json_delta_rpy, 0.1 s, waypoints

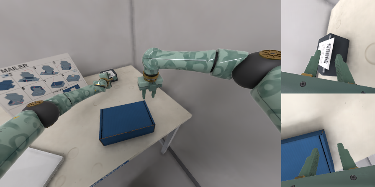R 550 -44 142, 7 1 -100, 25 -97 1, 42. L 829 248 87, 96 0 -28, -28 -16 -95, 33. Base. Head 0 42. Camera 177 0 495, 74 0 -67, 0 -100 0

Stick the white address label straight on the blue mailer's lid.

{"right": {"position": {"x": 1.0, "y": -0.7, "z": -0.2}}, "left": {"position": {"x": 16.4, "y": -0.2, "z": -2.7}, "rotation": {"roll": 0.4, "pitch": -0.2, "yaw": 0.2}, "grip": 0.00}, "base": {"forward": 0.3, "left": -0.4, "turn_left": 0.0}, "head": {"pan": -0.6, "tilt": 0.1}}
